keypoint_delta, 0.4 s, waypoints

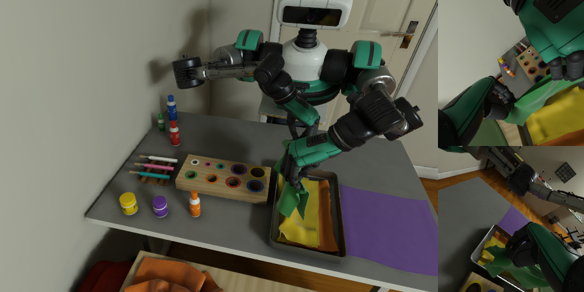R 223 445 610, -1 100 0, 98 1 -21, 0, tips 16 43 122, 21 56 125, 4 52 124, -12 50 122, -28 52 109. L 189 443 454, 1 100 0, 98 -1 -21, 0, tips 12 -48 121, 20 -55 126, 4 -57 126, -13 -49 121, -28 -51 110. Base. Camera 630, 1 61 79, 100 -1 0

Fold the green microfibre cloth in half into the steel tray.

R499501498501501503501500502t501514494i499490496m500496498r500500500l500501500 L500501499500500501500500502t507473484i499521490m501513494r500500500l500499500 B500500500
